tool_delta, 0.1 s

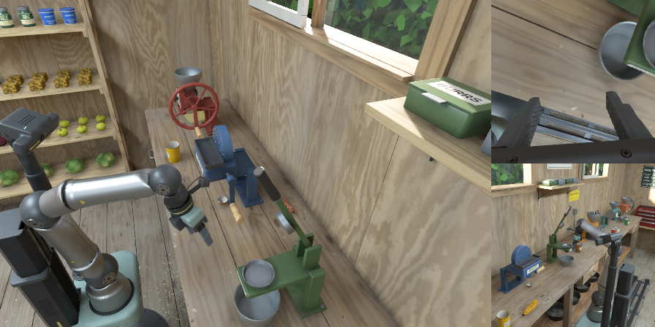R -129 689 596, 29 96 5, 70 -18 -69, 70. Camera 1797, 0 59 81, 100 0 0

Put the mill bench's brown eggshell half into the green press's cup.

R515467513496507465500
